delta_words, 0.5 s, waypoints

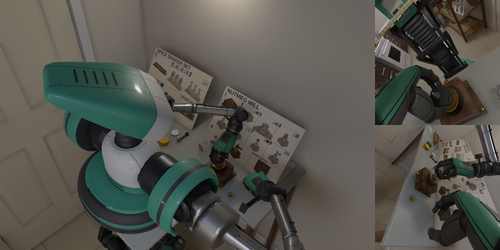R 246 1016 679, 23 95 20, -45 -8 89, 33, tips 15 23 124, 24 70 125, 6 71 125, -10 40 66, -22 39 59. L 131 1051 883, 1 100 1, 69 -1 73, 43, tips 13 -17 124, 23 -75 125, 6 -75 124, -10 -43 56, -22 -42 51. Base. Camera 2051, 0 70 72, 100 1 0

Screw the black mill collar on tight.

R left 1 away 1 tipaway 0 close 1t500500500m500500499r500500500l501501499 L left 2 away 1 cw 1 close 14t500495499i500502500m500501500r500501500l501501500 B500500500
